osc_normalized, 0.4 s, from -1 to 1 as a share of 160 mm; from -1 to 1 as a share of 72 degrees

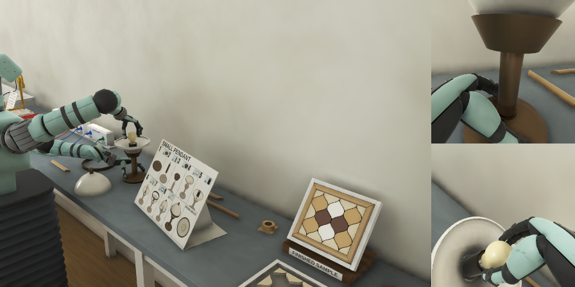R 540 -152 221, 0 -1 -100, 99 -12 0, 48, tips 13 9 105, 18 69 105, 3 70 106. L 539 -155 28, 8 -77 -64, -100 -2 -10, 81, tips 14 9 102, 18 -89 104, 4 -90 105. Base. Camera -421 -1710 845, 65 67 -35, 72 -70 0

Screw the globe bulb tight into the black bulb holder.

[-0.009, -0.003, 0.005, 0.002, -0.003, 0.480, -0.21, 0.000, 0.000, 0.000, 0.000, 0.000, 0.000, 0.000, 0.000, 0.000, 0.000, -0.002, 0.000, 0.000, 0.000, 0.000, -0.77, 0.000, 0.000, 0.000, 0.000, 0.000, 0.000, 0.000, 0.000, 0.000, 0.000, 0.000, 0.000]
